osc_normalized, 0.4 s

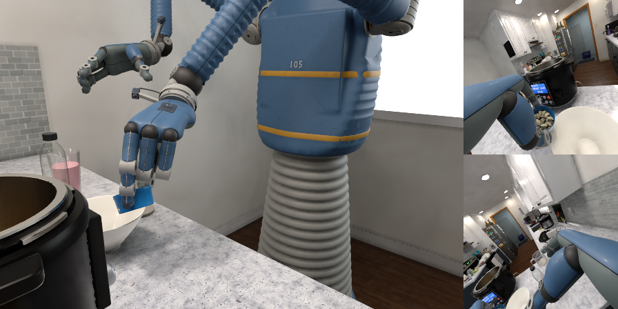R 718 -278 1274, 51 73 -46, 82 -57 2, 154, tips 26 -17 196, 37 167 199, 7 168 200, -22 168 194. L 909 119 1057, 36 7 -93, -69 -65 -32, 44, tips 26 -25 198, 26 -118 200, 11 -72 101, -19 -69 90. Camera 1221 672 1306, -70 -66 -27, -68 73 0

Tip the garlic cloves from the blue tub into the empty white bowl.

[0.001, -0.003, -0.001, 0.000, 0.000, 0.000, -1.00, 0.000, 0.000, 0.000, 0.000, 0.000, 0.000, 0.000, 0.000, 0.000, 0.000, 0.000, 0.000, 0.138, -0.155, -0.010, 0.102, 0.007, -0.043, 0.63, 0.000, 0.000, 0.000, 0.000, 0.000, 0.000, 0.000, 0.000, 0.000, 0.000, 0.000, 0.000]
